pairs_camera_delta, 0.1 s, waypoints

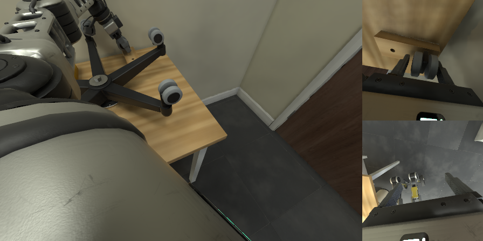R 432 104 96, 0 58 81, 73 56 -40, 110. L -261 -355 661, 33 41 85, -43 -73 52, 65. Base. Head 43 54. Camera 389, 0 -58 -81

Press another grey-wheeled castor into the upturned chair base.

R: position x=+1 y=+1 z=+0 | L: position x=-1 y=-1 z=-2 rotation rx=+0.0 ry=+0.0 rz=+0.0 | base forward=+0 left=+0 turn_left=+0.0 | head pan=-0.1 tilt=+0.0
